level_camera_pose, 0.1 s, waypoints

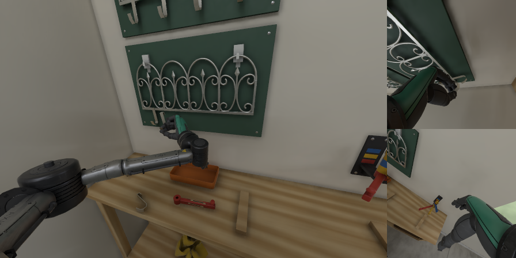R 441 -96 96, 0 100 0, 35 0 94, 96, tips 15 -12 123, 21 106 124, 4 106 125, -13 107 122, -28 104 102. L -134 233 522, -90 15 42, -33 40 -86, 0, tips 14 -40 124, 23 -53 125, 7 -53 125, -10 -43 56, -22 -42 51. Base. Head 21 14. Camera 467, -3 41 91, 100 7 0
R610476274500600500535500594096t500500500i500500500m500500500r500500500l500500500 L467558381410515542467540414000t500500500i500500500m500500500r500500500l500500500 B500500500 E500500

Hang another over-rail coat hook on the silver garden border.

L473555385410501544460540418000t501487495i499506498m499506497r500501500 E500496
